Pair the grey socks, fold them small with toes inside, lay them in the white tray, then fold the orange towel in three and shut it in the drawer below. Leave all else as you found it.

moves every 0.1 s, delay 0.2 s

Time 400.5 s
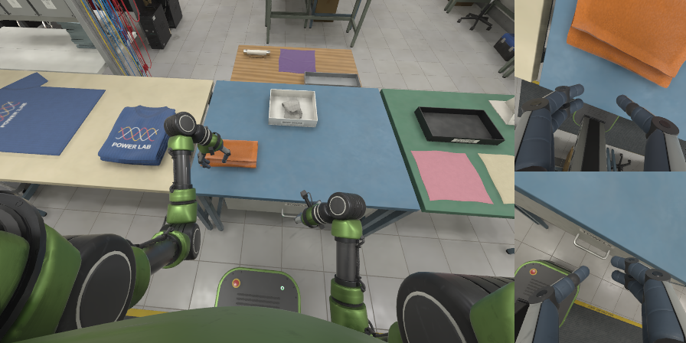C559 R546684313505589546581470549031t500476645i512524647m488524647e555649208 L458668364500600499597500525046t500532645i512469647m488468646e444647279

R486536484514475481500
R487537487514476481500
R489538496512478481500
R491539505510480481500
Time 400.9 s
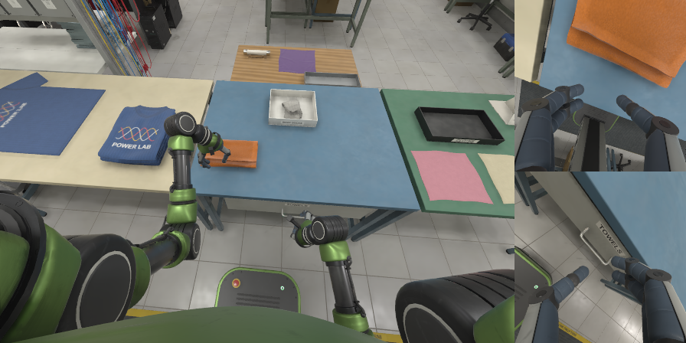C559 R541696308506578562553445564032t500475645i512524647m488524647e564645196 L458668364500600499597500525046t500532645i512469647m488468646e444647279

R492540514508483482500
R493540519507484483500
R496537520505488486500
R498532520504491489500
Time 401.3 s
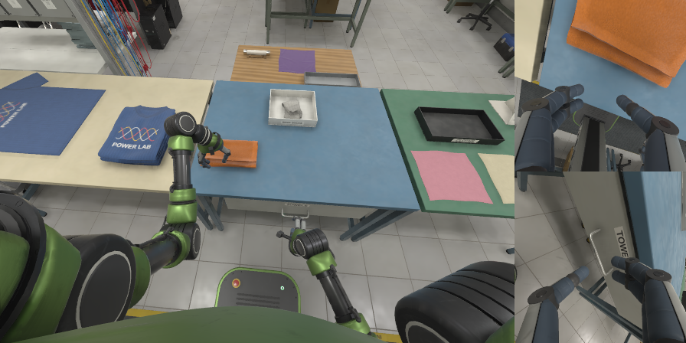C559 R538709310507568573523428566032t500475645i512524647m488524647e569646201 L458668364500600499597500525046t500532645i512469647m488468646e444647279

R499526520502495494500
R500522520501497497500
R501519520
R501517518
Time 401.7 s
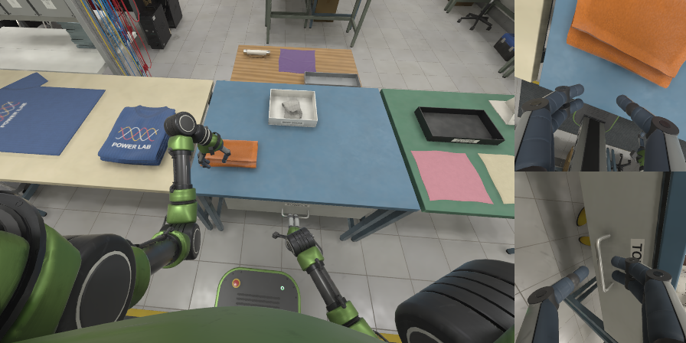C559 R538720318507564576507423564032t500475645i512524647m488524647e566649208 L458668364500600499597500525046t500532645i512469647m488468646e444647279

R501514514
R501510509
R501505505
hold
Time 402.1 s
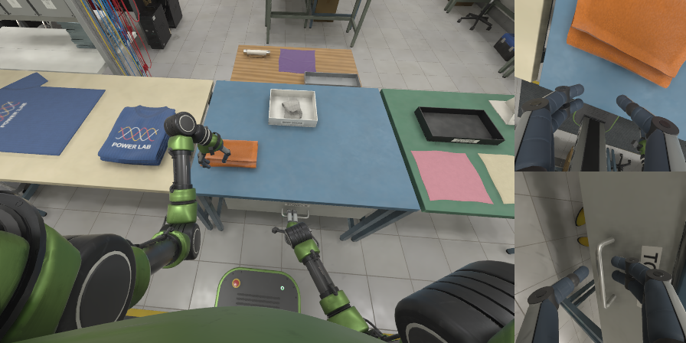C560 R538725324507564576506423564032t500475645i512524647m488524647e563650213 L458668364500600499597500525046t500532645i512469647m488468646e444647278

hold
R500501499
hold
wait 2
R499501499
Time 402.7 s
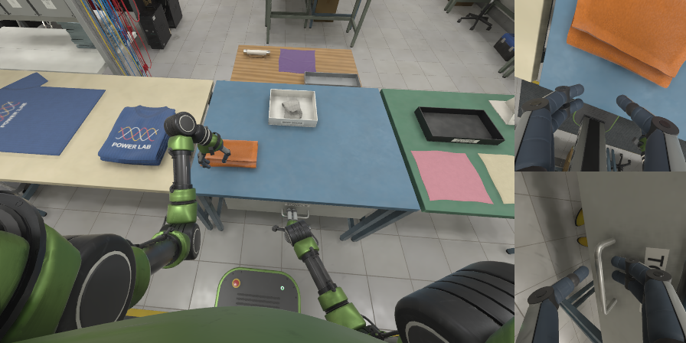C559 R538726325507564576506423564032t500475645i512524647m488524647e563651214 L458668364500600499597500525046t500532645i512469647m488468646e444647278

R499502499
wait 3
Rt500504500i500496500m500495500
Rt500505500i500495500
Rt500505500i500495500m500495500
Rt500505500i500495500m500494500
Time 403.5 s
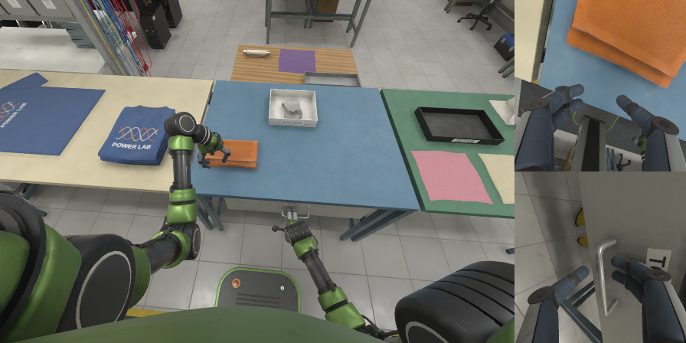C559 R538727325507564576506423564029t500477645i512522647m488522647e563651214 L458668364500600499597500525046t500532645i512469647m488468646e444647278

Rt500505500i500495500m500495500
Rt500505500i500495500m500494500
Rt500505500i500495500m500494500
Rt500505500i500495500m500494500
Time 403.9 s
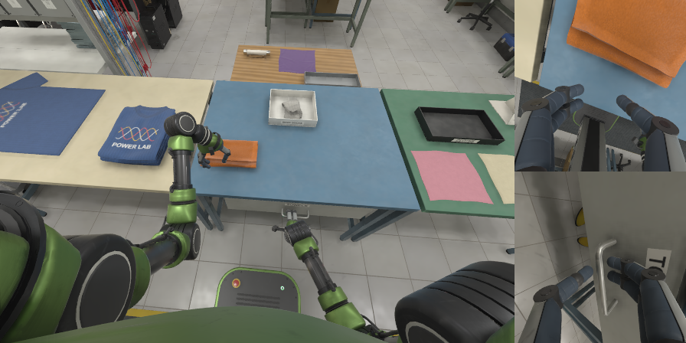C559 R538727325507564576506423564016t500483645i512517647m488516647e563651214 L458668364500600499597500525046t500532645i512469647m488468646e444647278

Rt500505500i500495500m500494500
Rt500505500i500495500m500494500
Rt500505500i500494500m500494500
Rt500500499i500494500m500499499
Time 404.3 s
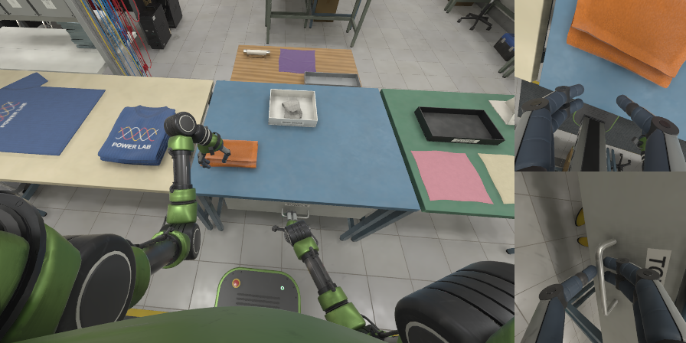C559 R538727325507564576506423564005t500488645i512511647m488510647e563651214 L458668364500600499597500525046t500532645i512469647m488468646e444647278

Rt500506497i500496498m500494497
Rt500517491i500488493m500485492
Rt500527484i500481488m500478488
Rt500528482i500479488m500476487
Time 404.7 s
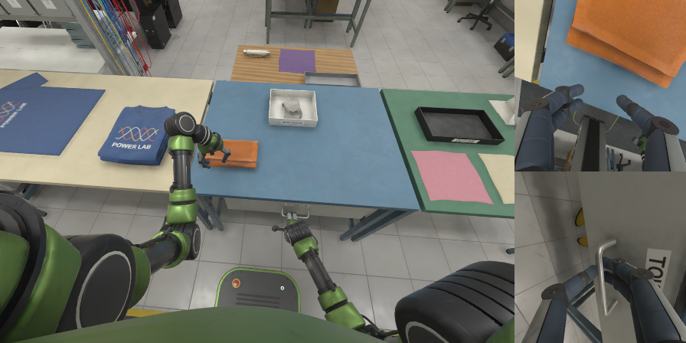C560 R538727325507564576506423564000t500490645i512507647m488507647e563651214 L458668364500600499597500525046t500532645i512469647m488468646e444647278

hold
Rt500524485
Rm500481489
hold
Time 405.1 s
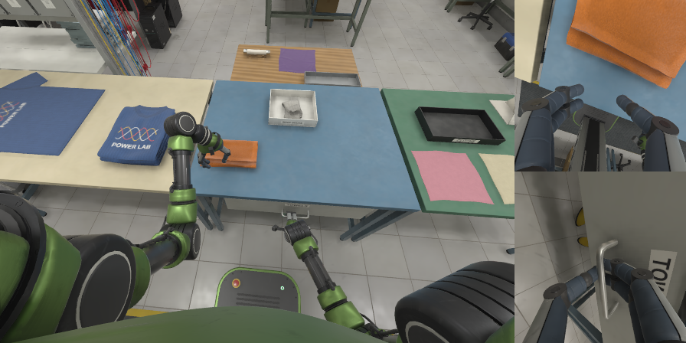C560 R538728325507565576506424564000t500495643i512503644m488503645e562651214 L458668363500600499597500525046t500532645i512469647m488468646e444647277

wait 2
R499497493
R499499489501500500500
R498499481
R498499472499500500500
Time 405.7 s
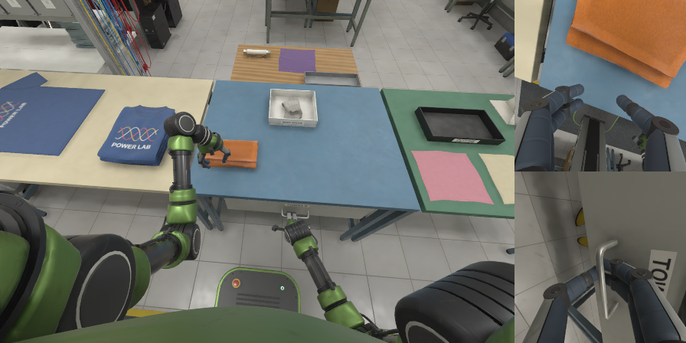C560 R538728325507564576506423564000t500495643i512503644m488503645e562651214 L458668363500600499597500525046t500532645i512469647m488468646e444647277

R497499463498500500500
R496499455497500500500
R495499450496500500500
R495499447496500501500
